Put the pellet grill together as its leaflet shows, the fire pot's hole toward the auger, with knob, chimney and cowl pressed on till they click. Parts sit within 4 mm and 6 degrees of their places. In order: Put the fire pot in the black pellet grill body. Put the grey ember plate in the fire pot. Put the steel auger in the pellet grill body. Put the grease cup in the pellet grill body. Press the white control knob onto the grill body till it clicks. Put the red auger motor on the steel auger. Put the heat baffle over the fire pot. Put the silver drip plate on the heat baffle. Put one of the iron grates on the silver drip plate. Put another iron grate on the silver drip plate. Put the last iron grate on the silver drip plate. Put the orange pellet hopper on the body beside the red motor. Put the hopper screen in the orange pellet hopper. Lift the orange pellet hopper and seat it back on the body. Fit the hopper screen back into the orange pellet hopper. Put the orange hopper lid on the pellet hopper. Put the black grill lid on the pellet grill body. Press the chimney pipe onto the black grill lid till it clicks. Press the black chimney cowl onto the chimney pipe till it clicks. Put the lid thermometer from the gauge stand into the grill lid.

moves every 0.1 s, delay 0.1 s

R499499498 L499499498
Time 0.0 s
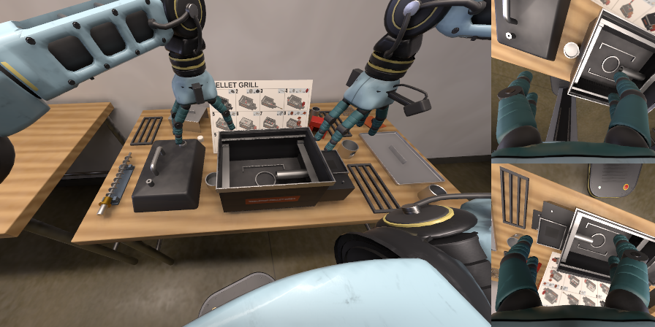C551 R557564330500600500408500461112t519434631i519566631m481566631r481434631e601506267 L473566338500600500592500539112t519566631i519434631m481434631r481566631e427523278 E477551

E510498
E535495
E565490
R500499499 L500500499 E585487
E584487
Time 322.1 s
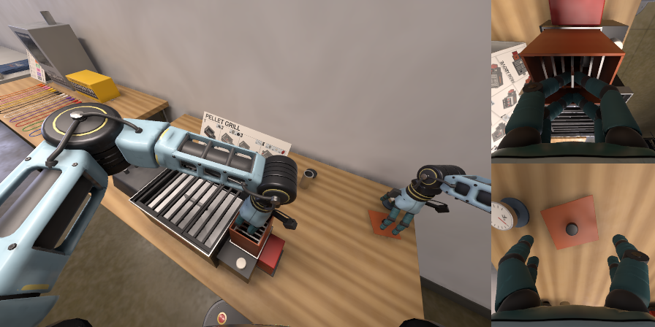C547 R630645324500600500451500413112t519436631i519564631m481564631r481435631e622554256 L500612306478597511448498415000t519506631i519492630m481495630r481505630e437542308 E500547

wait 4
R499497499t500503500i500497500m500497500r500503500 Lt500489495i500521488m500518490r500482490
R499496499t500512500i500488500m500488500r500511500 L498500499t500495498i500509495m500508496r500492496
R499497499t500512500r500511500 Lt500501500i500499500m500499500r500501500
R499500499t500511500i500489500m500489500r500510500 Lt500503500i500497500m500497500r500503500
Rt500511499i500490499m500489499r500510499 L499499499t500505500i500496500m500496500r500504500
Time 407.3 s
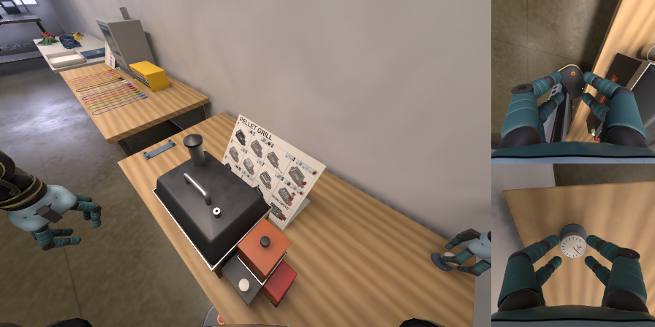C547 R667651290500600499426500433036t519473630i519525630m481526630r481474630e625556240 L401597296500600500552500585027t518522631i519478631m481478631r481522631e371559227 E500547

Rm500502501r500498501
hold
Rm500502500r500498500
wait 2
Rt500506500i500495500m500495500r500505500
hold
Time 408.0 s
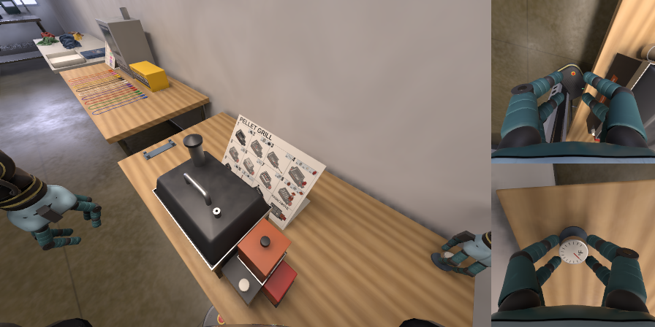C547 R667653290500600499426500433036t519474631i519526631m481527631r481473631e625557241 L401597296500600500552500585027t518522631i519478631m481478631r481522631e371559227 E500547

Rt500506500i500495500m500495500r500505500
Rt500506500i500495500m500495500r500505500
Rt500506500i500495500m500495500r500505500
Rt500502500i500499500m500499500r500501500
Rt500507497i500490497m500490497r500509497
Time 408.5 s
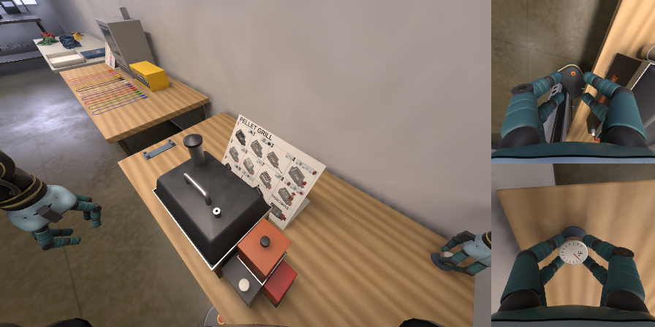C547 R667653290500600499426500433025t519481632i519522632m481522632r481479631e625557241 L401597296500600500552500585027t518522631i519478631m481478631r481522631e371559227 E500547

Rt500513495i500480493m500481493r500518493
Rt499517493i500474489m500474489r500524490
hold
Rt499515494i500477490m500477490r500521491
R499497499
R499491499
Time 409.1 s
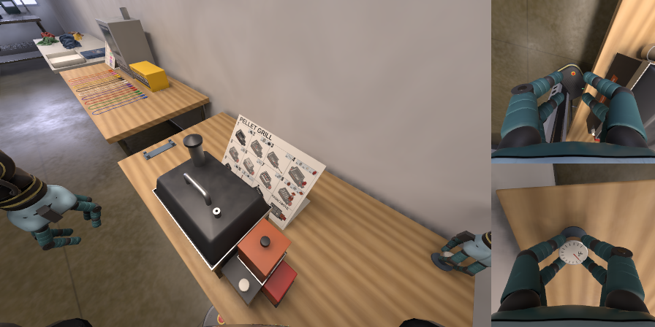C547 R667653290500600499426500433020t519483631i519519631m481520631r481482630e625557241 L401597296500600500552500585027t518522631i519478631m481478631r481522631e371559227 E500547

R499480499
R495467500
R488454502
R474446505
R459445509500499500500
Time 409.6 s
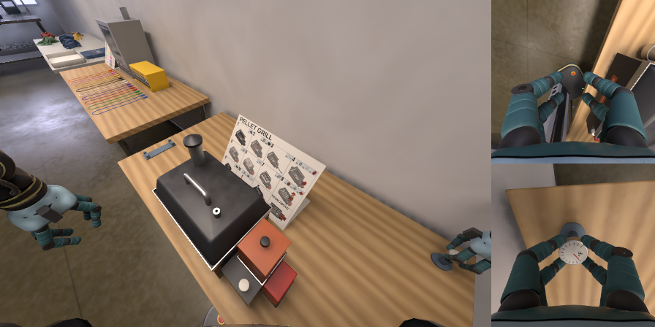C547 R665644290500600500426500433020t519483631i519519631m481520631r481482630e624556232 L401597296500600500552500585027t518522631i519478631m481478631r481522631e371559227 E500547

R443449513
R430455516
R421459519
R417462520
R414463520
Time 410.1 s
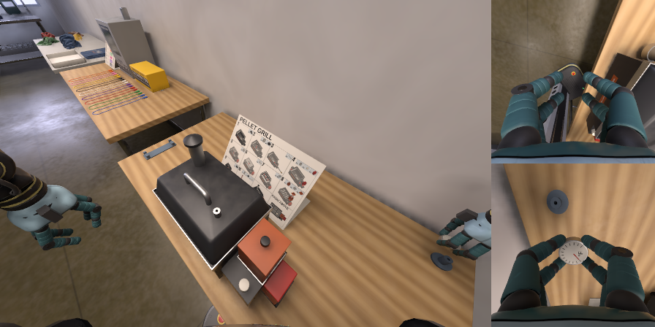C547 R643626296501600500426501432020t519483631i519519631m481520631r481481630e623555224 L401597296500600500552500585027t518522631i519478631m481478631r481522631e371559228 E500547

R414464520e502500513
R413465520
R413465520500499501500
R413465519
R413465519
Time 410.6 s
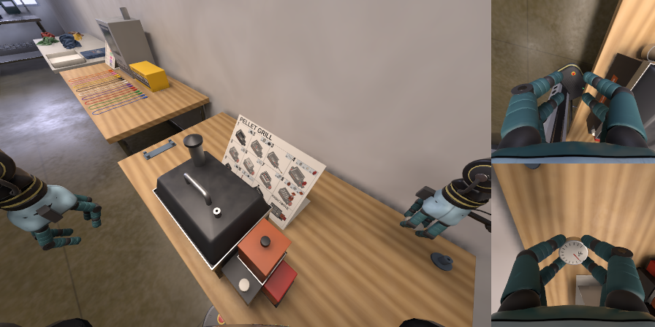C547 R611612305502600500426501432020t519483631i519519631m481520631r481481630e625554231 L401597296500600500552500585027t518522631i519478631m481478631r481522631e371559227 E500547

R413466516499499502500
R412466512
R411467506
R410468500500499501500e487480562
R410469496e480475565
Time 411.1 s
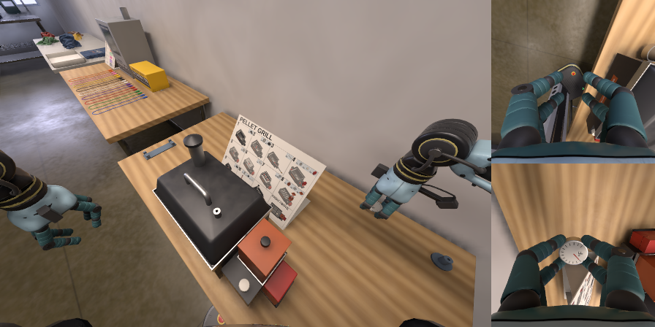C547 R579599311501600500427501432020t519483631i519519631m481520631r481481630e624549253 L401597296500600500552500585027t518522631i519478631m481478631r481522631e371559227 E500547

R410469492e473469566
R410469491
R410470490499499501500
R410470490
R409470490
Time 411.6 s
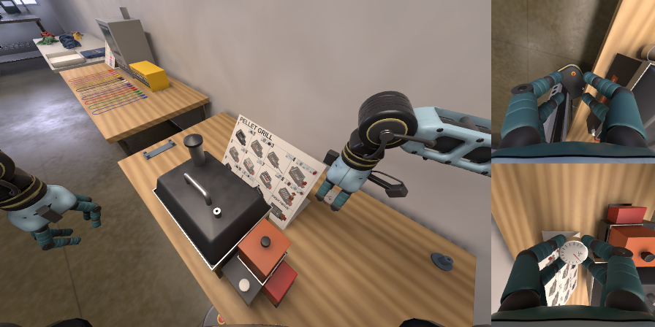C547 R545588310502600500427502431020t519483631i519519631m481520631r481481630e611537278 L401597296500600500552500585027t518522631i519478631m481478631r481522631e371559227 E500547

R409470489
R409470489
R409470489e420470537
R409470489500499502500e417472528
R412474489e417475519
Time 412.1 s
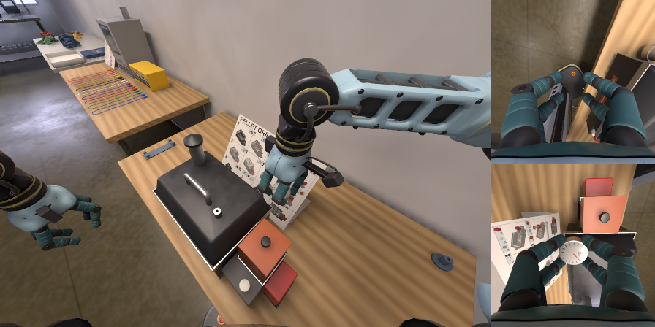C547 R511576307502600500428501431020t519483631i519519631m481520631r481481630e583526296 L401597296500600500552500585027t518522631i519478631m481478631r481522631e371559227 E500547

R418480489
R430490490
R446500492
R464507494
R480510496
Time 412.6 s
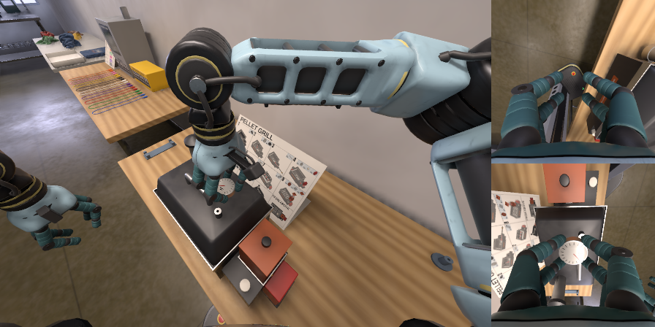C547 R484571305501600500428501430020t519483631i519519631m481520631r481481630e559521300 L401597296500600500552500585027t518522631i519478631m481478631r481522631e372559227 E500547

R491509498
hold
hold
hold
Ri501477490m501477490r501521492
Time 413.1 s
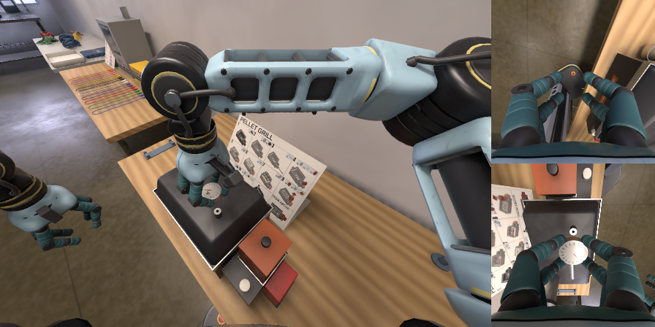C547 R480574304500600500428500430020t519483631i519519631m481520631r481481630e557522300 L401597296500600500552500585027t518522631i519478631m481478631r481522631e372559227 E500547

hold
hold
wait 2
R503500498i501477489m501477489r501521491
Ri501477489m501477489r501521491
Ri501477490m501477490r501521491
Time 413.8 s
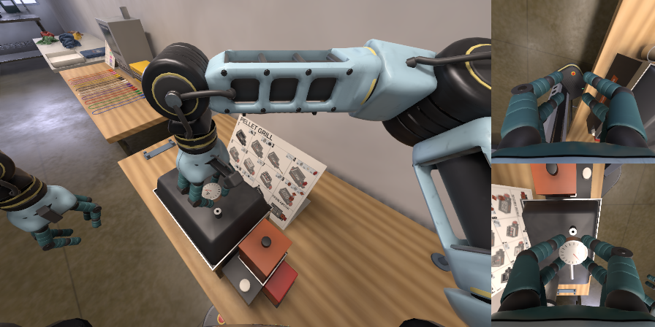C547 R480574304500600500428500430020t520483631i519519630m481519630r481481630e557522300 L401597296500600500552500585027t518522631i519478631m481478631r481522631e372559227 E500547

Ri501477490m501477490r501521491
Ri501477490m501477490r501521491
Ri501477490m501477490r501521491
Ri501477490m501477490r501521491
Ri501477490m501477490r501521491
R501501499i501477490m501477490r501521491
R502504499i501477490m501477490r501521491
R502512498i501477490m501477490r502521491
R502519497i502477490m502477490r502521491
R502525497501499500500i502477490m502477490r502521491
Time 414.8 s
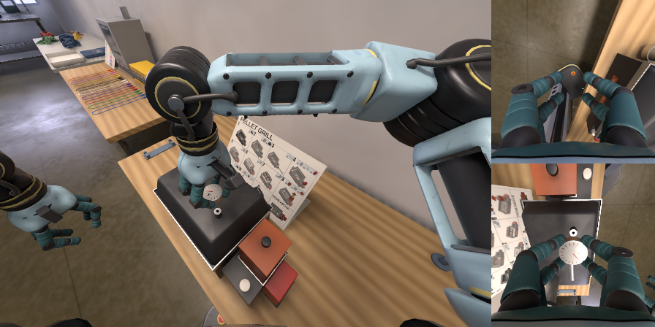C547 R481576304500600500428500430020t520483631i519519630m481519630r481481630e557523301 L401597296500600500552500585027t518522631i519478631m481478631r481522631e372559227 E500547

R503526497i502477490m502477490r502521491
R502522498i502477490m502477490r502521491
R503515498i502477490m502477490r502521491
R502508499500500501500t498514494i502477490m502477490r502521491
Ri502477490m502477490r502521491
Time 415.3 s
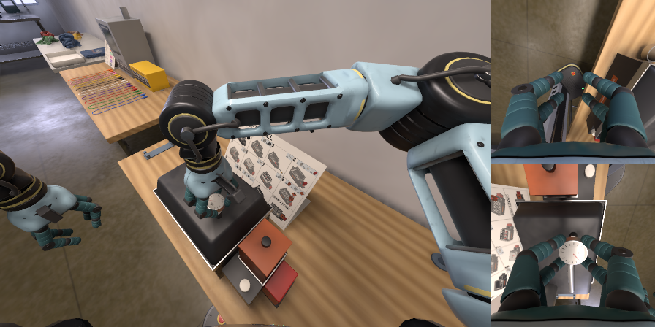C547 R481584304500600501429501430020t520483631i519519630m481519630r481481630e558526302 L401597296500600500552500585027t518522631i519478631m481478631r481522631e372559227 E500547

Ri502477490m502477490r502521491
Ri502477490m502477490r502521491
Ri502478490m502477490r502521491
Ri502478490m502477490r502521491
Ri502478490m502477490r502521491
Rt499510497i502485494m502484494r502514495
Ri502485494m502484494r502514495
Ri502484494m502484494r502514495
Ri502484494m502484494r502515495
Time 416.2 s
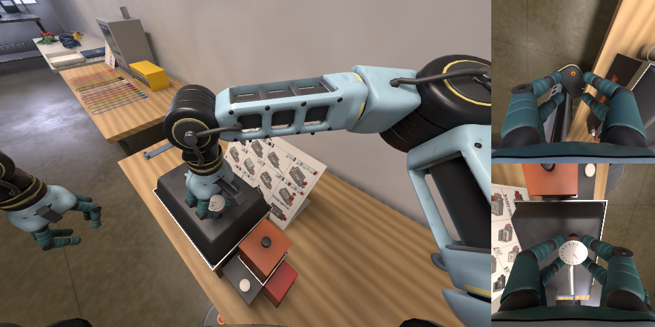C547 R481585304500600500429500430021t519482631i519519630m481519630r481481630e558526302 L401597296500600500552500585027t518522631i519478631m481478631r481522631e372559227 E500547

R501501498i502484494m502484494r502515495
R500502498i502484494m502484494r502515495
R500504498i502484494m502484494r502515495
R501506498i502484494m502484494r502515495
R501507498i502484494m502484494r502515495
R501507498501500501500i502485494m502484494r502515495
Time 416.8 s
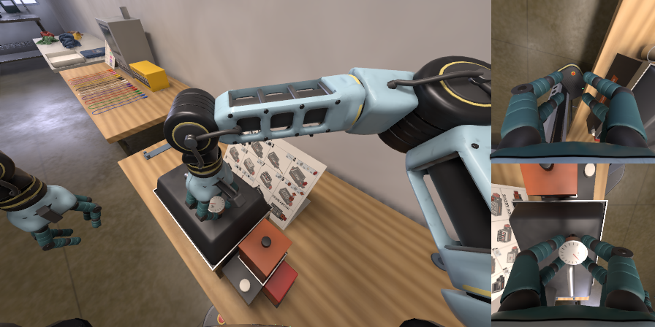C547 R481586303500600500429500430021t519482631i519519630m481519630r481481631e558526302 L401597296500600500552500585027t518522631i519478631m481478631r481522631e372559227 E500547

R501507499i502485494m502484494r502515495
R501507499i502485494m502484494r502515495
R501507499500500500500i502485494m502484494r502515495
R501499499t499513495i502481493m502481492r502519493
Ri502481493m502481492r502519493
